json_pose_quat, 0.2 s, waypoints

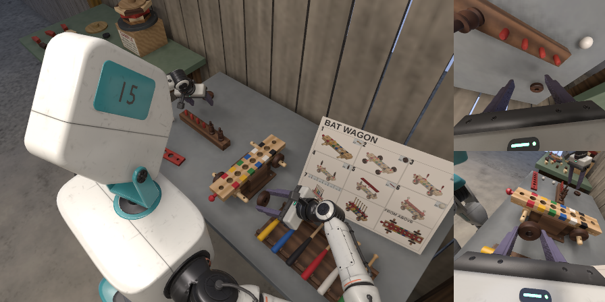R 413 -64 92, -6 82 -57, 97 18 15, 59. L 617 494 82, 46 21 -87, -55 83 -9, 83. Base. Camera 2 -402 987, 41 50 -76, 71 -70 -9
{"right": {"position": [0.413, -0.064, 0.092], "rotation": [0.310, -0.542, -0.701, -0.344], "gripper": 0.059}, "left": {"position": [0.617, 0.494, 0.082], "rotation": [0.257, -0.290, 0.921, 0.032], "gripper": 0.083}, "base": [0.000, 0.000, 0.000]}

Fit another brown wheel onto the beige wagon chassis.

{"right": {"position": [0.395, -0.050, 0.078], "rotation": [0.348, -0.573, -0.648, -0.362], "gripper": 0.050}, "left": {"position": [0.657, 0.527, 0.070], "rotation": [0.302, -0.276, 0.911, 0.059]}}
